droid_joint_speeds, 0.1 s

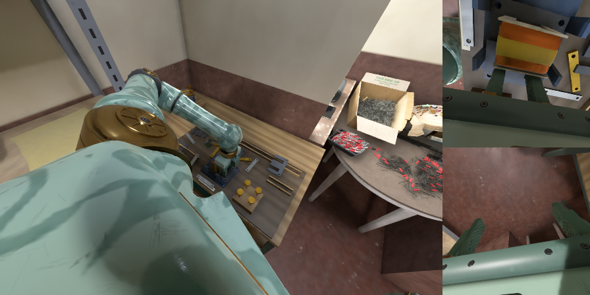R joints 66 47 -77 122 108 -114 110, 371 -187 976, 0 -1 -100, 0 100 -1, 110. L joints 55 80 -89 121 83 -73 -1, 298 378 874, 0 0 -100, 94 35 0, 31. Torso joints 401. Base. Head 60 48. Camera 86 68 1437, 34 58 -74, 86 -51 0

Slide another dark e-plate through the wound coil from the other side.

[0.00, 0.00, 0.00, 0.00, 0.00, 0.00, 0.00, 0.00, -0.01, 0.07, 0.00, 0.01, 0.01, 0.05, -0.08, 1.00, 0.000, 0.000, 0.000, 0.00, 0.00, 0.00]
